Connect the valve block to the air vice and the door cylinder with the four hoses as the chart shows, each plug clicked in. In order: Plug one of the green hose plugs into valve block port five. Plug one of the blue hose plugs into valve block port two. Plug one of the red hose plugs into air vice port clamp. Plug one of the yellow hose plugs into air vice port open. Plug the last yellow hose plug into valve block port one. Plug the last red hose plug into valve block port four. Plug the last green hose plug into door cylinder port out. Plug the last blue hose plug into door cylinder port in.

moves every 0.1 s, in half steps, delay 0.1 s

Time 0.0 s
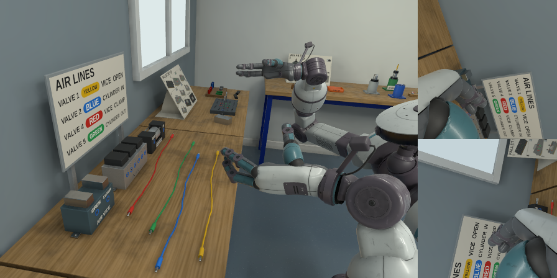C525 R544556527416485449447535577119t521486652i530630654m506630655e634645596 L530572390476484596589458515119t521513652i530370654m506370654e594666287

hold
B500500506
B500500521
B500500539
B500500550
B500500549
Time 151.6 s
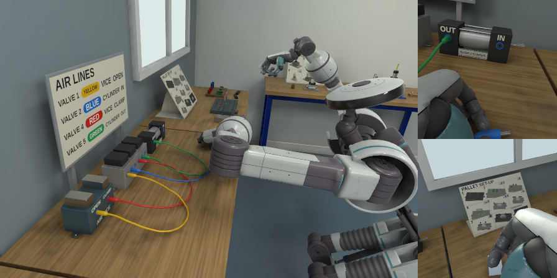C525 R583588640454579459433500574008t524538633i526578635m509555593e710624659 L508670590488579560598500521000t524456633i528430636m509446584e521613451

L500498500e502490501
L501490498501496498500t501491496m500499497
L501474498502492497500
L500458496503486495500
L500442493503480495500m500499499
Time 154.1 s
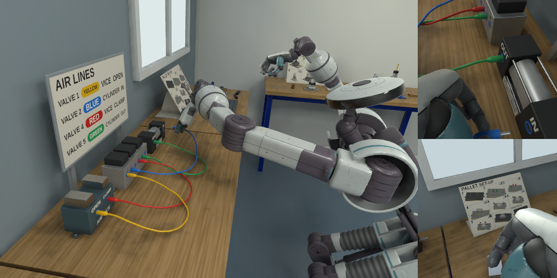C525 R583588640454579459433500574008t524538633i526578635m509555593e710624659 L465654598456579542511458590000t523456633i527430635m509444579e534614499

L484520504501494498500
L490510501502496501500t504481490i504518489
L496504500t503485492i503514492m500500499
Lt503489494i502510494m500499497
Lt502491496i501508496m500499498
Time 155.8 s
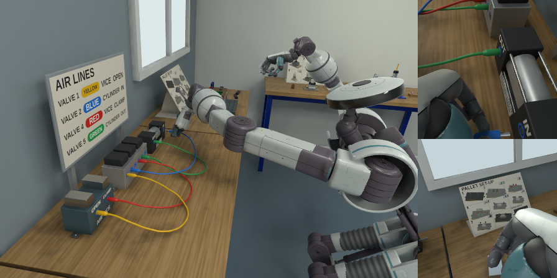C525 R583588640454579459433500574008t524538633i526578635m509555593e710624659 L461658599454579541507458590000t523456633i527430636m509444578e536615502

L488498505500492507500
L489498503500492507500
L494500503500494504500
hold
hold
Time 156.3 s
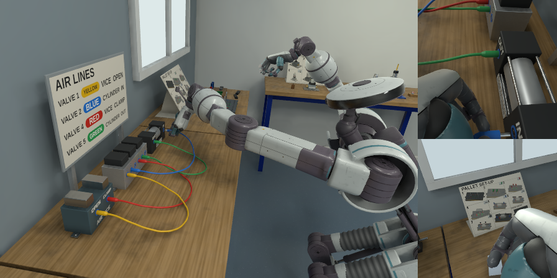C525 R583588640454579459433500574008t524538633i526578635m509555593e710624659 L459658600448577538503458591000t523456633i527430636m509444578e538615505

hold
hold
hold
hold
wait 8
L498500499500498500500
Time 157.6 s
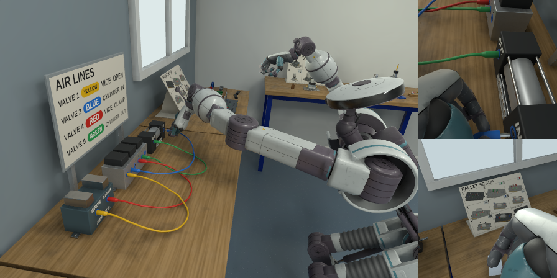C525 R583588640454579459433500574008t524538633i526578635m509555593e710624659 L459658600448577538503458591000t523456633i527430636m509444578e537615505

L496500500
L493500500
L490500501
L490498501
L492500502
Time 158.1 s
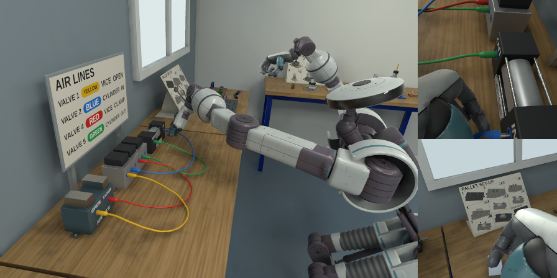C525 R583588640454579459433500574008t524538633i526578635m509555593e710624659 L457657600448577537503458591000t523456633i527430636m509444578e539615507

Lt504489495i502510494m500500501
Lt504490495
Lt504488494i503511493
Lt504486493i503513492
L496500500t504483491i503516490
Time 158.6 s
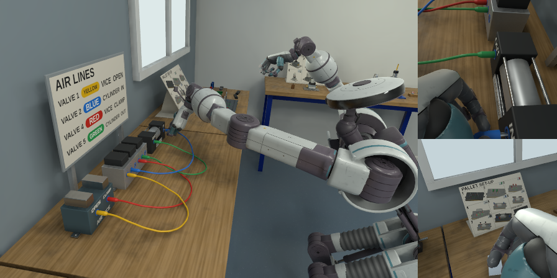C525 R583588640454579459433500574008t524538633i526578635m509555593e710624659 L456658600448577537503458591000t523456633i529430636m509444578e539615508

L490500501t504481490i502518489
L486500501t504480489i503519488
L484502500t505480489
L484502500
L484502500
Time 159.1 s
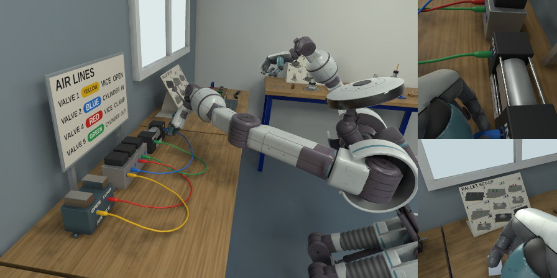C525 R584588640454579459433500574008t524538633i526578635m509555593e710624659 L455657601448577537503458591000t523456633i528430636m509444578e540615510

L479502500
L478504501
L477504500
L478504501
L475504499
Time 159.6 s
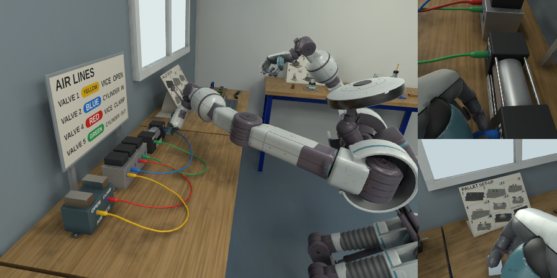C525 R584588640454579459433500574008t524538633i526578635m509555593e710624659 L453657601448577537503458591000t521455632i528429636m509444578e542615513

L477504500t506482491
L497506501
L499506497
hold
hold
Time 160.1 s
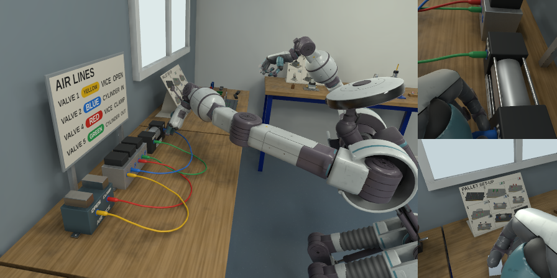C525 R583588640454579459433500574008t524538633i526578635m509555593e710624659 L452657601448577537503458591000t520455632i528429636m509444578e542615513

L496504500
hold
L497504498
L499504497
L502504497
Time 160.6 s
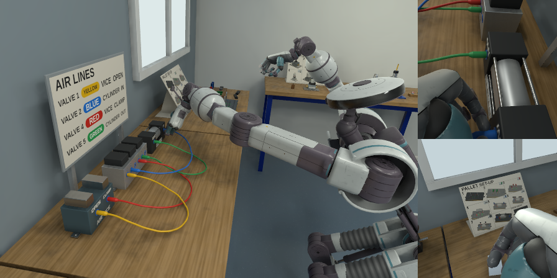C525 R584588640454579459433500574008t524538633i526578635m509555593e710624659 L452657601448577537503458591000t521456632i528429636m509444578e542615512

L502504497
hold
hold
L500500500500500500500t505480489
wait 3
L500500500
hold
hold
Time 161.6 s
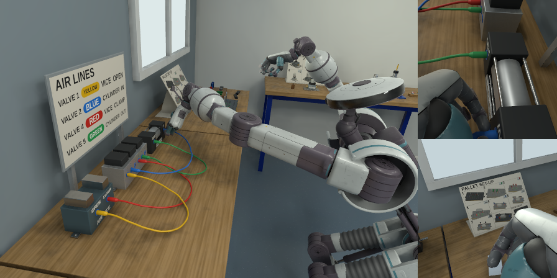C525 R583588640454579459433500574008t524538633i526578635m509555593e710624659 L452657601448577537503458591000t521456632i528430636m509444578e542615512

hold
Lt504485492i502515491
Lt501495498i500505497
Lt500501500i501500500
Li501499500
Lt500501500i500499500
Lt501501500i500499500
Lt501503500i500497500
Lt501505500i500495500
Lt500504500
